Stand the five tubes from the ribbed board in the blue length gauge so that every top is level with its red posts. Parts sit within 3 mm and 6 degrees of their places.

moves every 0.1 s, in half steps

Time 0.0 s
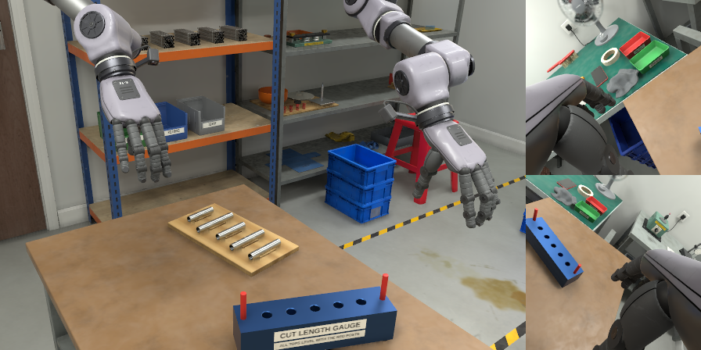C523 R449581453500600500556500417096t515488623i526605624m505606625r484606622l460602603e381497524 L575598449500600500444500583096t515512623i526395624m505394625r484394622l460398603e555524548

hold
B500500498
B498501494
B496503488
B495505482
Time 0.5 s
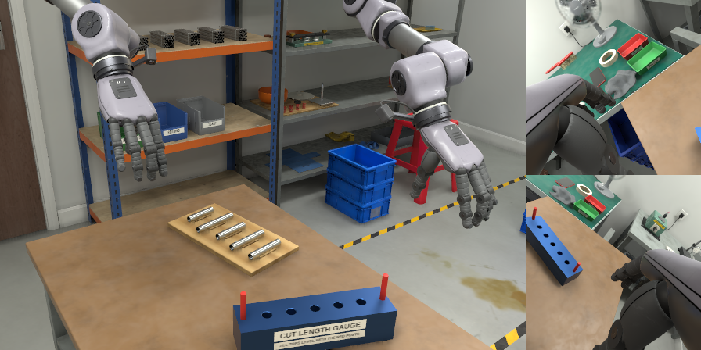C523 R447580455500600500555500416096t515488623i526605624m505606625r484606622l460602603e380497527 L573598449500600500445500584096t515512623i526395624m505394625r484394622l460398603e554524548

B493506475
B491507469
B490508464
B488510458
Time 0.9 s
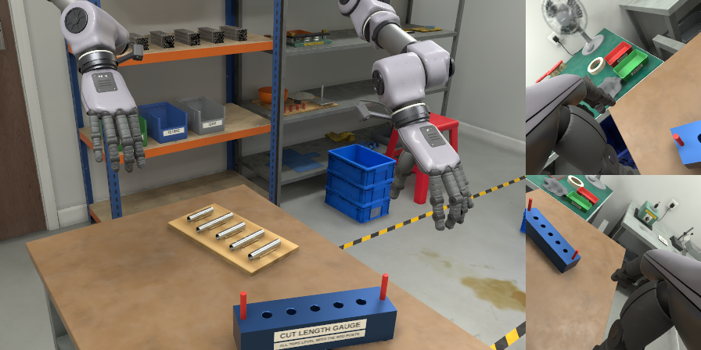C523 R436580464500600500547500412096t515488623i526605624m505606625r484606622l460602603e376497542 L561598447500600500453500588096t515512623i526395624m505394625r484394622l460398603e551524547

B487512453
B485513446
B484514442
B482515437
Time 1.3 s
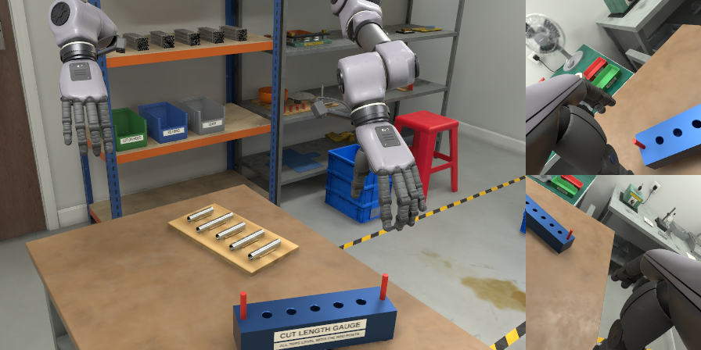C523 R420580483500600500533500406096t515488623i526605624m505606625r484606622l460602603e372497569 L541597447500600500467500594096t515512623i526395624m505394625r484394622l460398603e546524548

B482516434
B481517429
B480519425
B479519423
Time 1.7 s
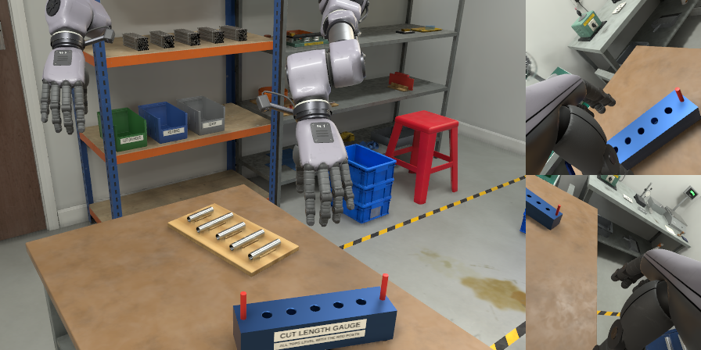C523 R403580512500600500513500401096t515488623i526605624m505606625r484606622l460602603e373497605 L513598451500600500487500599096t515512623i526395624m505394625r484394622l460398603e540524549

B478520421
B478520419
B477521415
B477521414
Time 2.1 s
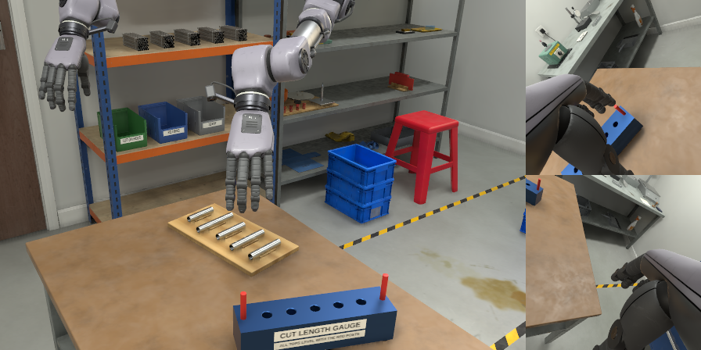C523 R391581549500600500490500401096t515488623i526605624m505606625r484606622l460602603e384497646 L484598464500600500511500599096t515512623i526395624m505394625r484394622l460398603e532524552

B476522411
B476522411
B476522411
B476522411
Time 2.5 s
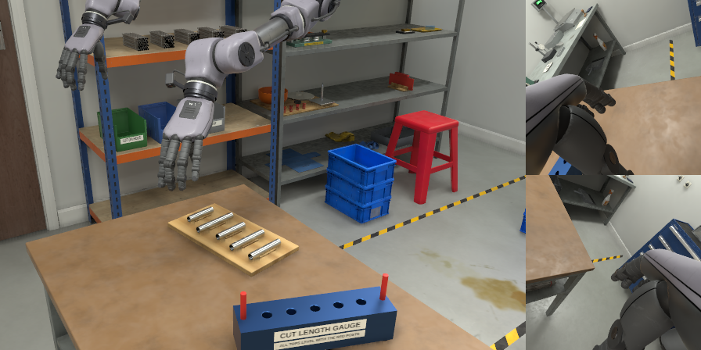C523 R388580591500600500464500407096t515488623i526605624m505606625r484606622l460602603e407497687 L456598485500600500536500593096t515512623i526395624m505394625r484394622l460398603e526523558

B477521415
B477522414
B477522415
B477521417
